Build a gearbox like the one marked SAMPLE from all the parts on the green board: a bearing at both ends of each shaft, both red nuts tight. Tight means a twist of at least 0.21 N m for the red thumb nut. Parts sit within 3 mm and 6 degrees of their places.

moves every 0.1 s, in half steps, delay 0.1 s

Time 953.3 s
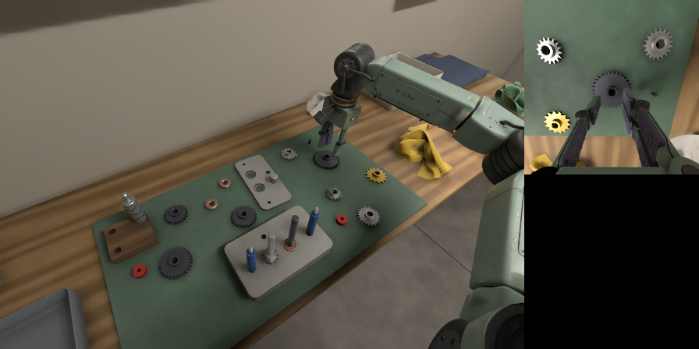C549 R553628394500600500446500584036e616577329

R496536495
R498536497
R500524500500502500492
R500512500
R499506498
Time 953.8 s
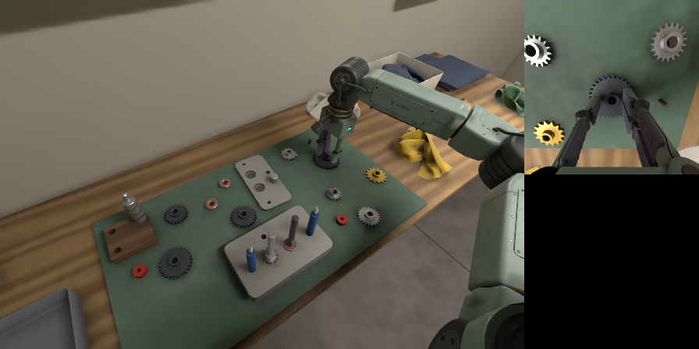C549 R553635393500600500447500585031e616581330

hold
R500502500
R500500500500500500484
hold
R500500500
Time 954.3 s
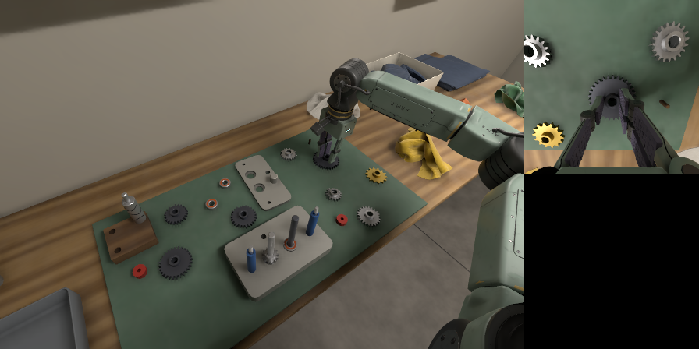C549 R553635393500600500447500585023e616581330

hold
hold
hold
R500498500
R499486498
